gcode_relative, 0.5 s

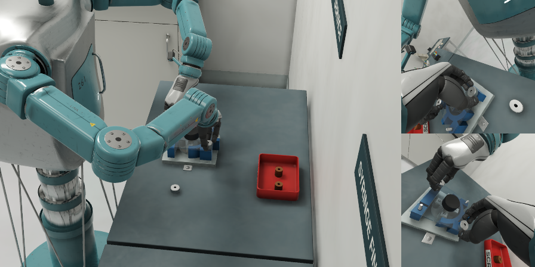R 473 -43 73, 1 0 -100, 26 96 0, 27, tips 14 26 124, 24 68 126, 6 68 125. L 369 45 72, 0 0 -100, 32 95 0, 28, tips 16 -25 124, 24 -68 126, 6 -68 125. Base. Camera 600 -1296 1062, -9 79 -61, 99 12 0

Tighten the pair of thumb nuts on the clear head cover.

T1 G91 G1 X0.0 Y0.0 Z0.0 A0.0 B0.0 C-1.0 S15.2
T1 M100 (thumb) 1.2 4.8 0.0
T1 M100 (index) -0.5 -7.8 -0.9
T1 M100 (middle) 0.0 -4.0 0.0
T2 G91 G1 X0.0 Y0.0 Z0.0 A0.0 B0.0 C-1.2 S10.9
T2 M100 (thumb) 0.2 -10.2 0.0
T2 M100 (index) 0.0 6.8 -1.0
T2 M100 (middle) 0.0 6.1 0.1
